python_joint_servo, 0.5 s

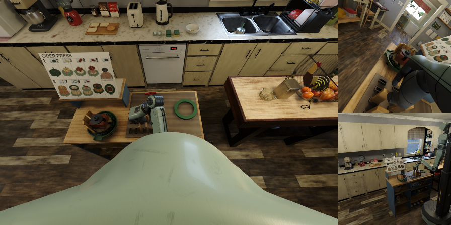R joints -12 5 110 40 -101 -64, 452 217 980, 0 5 -100, 2 100 5, 10, tips 19 36 149, 21 77 150, 8 52 89, -13 48 80. Torso joints 780. Base. Camera 96 1 1743, 50 1 -87, 3 -100 0
arm.servo_j([-0.208, 0.087, 1.922, 0.694, -1.769, -1.115])
arm.gripper.move(0.010)
arm.move_thumb(0.019, 0.036, 0.149)
arm.move_index(0.021, 0.077, 0.150)
arm.move_middle(0.008, 0.052, 0.089)
arm.move_ring(-0.013, 0.048, 0.080)
torso.move(0.780)
base.move(0.000, 0.000, 0.000)

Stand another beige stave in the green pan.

arm.servo_j([-0.209, 0.084, 1.910, 0.685, -1.759, -1.128])
arm.move_middle(0.008, 0.053, 0.089)
arm.move_ring(-0.013, 0.049, 0.079)
